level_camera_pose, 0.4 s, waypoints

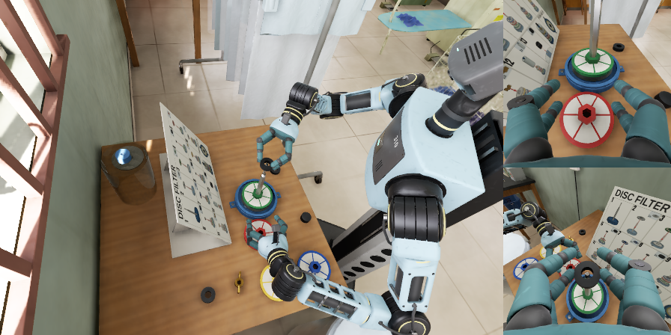R 128 595 447, -42 50 -76, -88 0 48, 27, tips 19 -22 131, 19 21 131, -19 25 132, -19 -26 132. L 141 772 322, -18 50 85, 98 0 20, 74, tips 19 45 131, 19 -46 131, -19 -46 132, -19 46 132. Base. Camera 848, 11 81 57, 99 -13 0
R532649362458550424412500548027t500500500i500500500m500500500r500500500 L535693331482550585598500520074t500500500i500500500m500500500r500500500 B500500500

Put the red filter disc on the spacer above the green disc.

R532672362458550424412500548027m500462482r500537484 L536703331482550585598500520042t500481500i500517500m500516500r500484500
